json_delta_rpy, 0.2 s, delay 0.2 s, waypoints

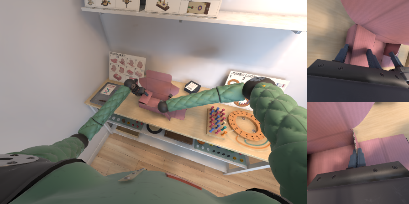R 745 -35 54, 72 -17 -67, -23 -97 0, 2. L 787 186 85, 34 -42 -84, -21 -91 36, 54. Head 8 50. Camera 138 13 800, 63 9 -77, 14 -99 0

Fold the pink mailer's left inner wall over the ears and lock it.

{"right": {"position": {"x": -0.4, "y": -0.1, "z": -6.2}, "rotation": {"roll": 0.1, "pitch": 0.5, "yaw": 0.6}, "grip": 0.00}, "left": {"position": {"x": -0.8, "y": -2.7, "z": -6.7}, "rotation": {"roll": 8.9, "pitch": -2.2, "yaw": -0.2}, "grip": 0.45}}
